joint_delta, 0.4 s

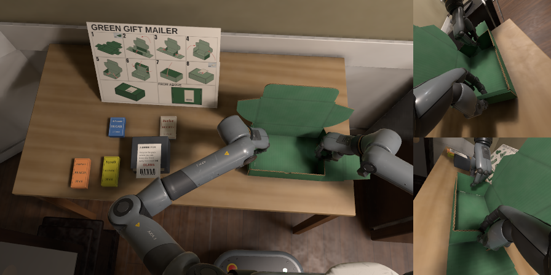R joints 34 71 -54 118 81 -43 -4, 490 -152 50, -15 9 -98, 58 81 -2, 0, tips 17 45 122, 24 56 123, 6 45 63, -14 42 56. L joints 38 51 -52 114 65 -65 -14, 507 87 59, 1 17 -99, -28 95 16, 0, tips 16 -37 122, 25 -61 123, 6 -45 63, -14 -43 57. Torso joints 661. Base. Camera 124 204 1213, 35 2 -94, 3 -100 -2

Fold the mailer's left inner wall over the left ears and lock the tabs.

R499499499499499500499500t507521490i498478489m500500500r500500500 L501502500504502496500500t507465482i497535479m500500500r500500500 B500500500
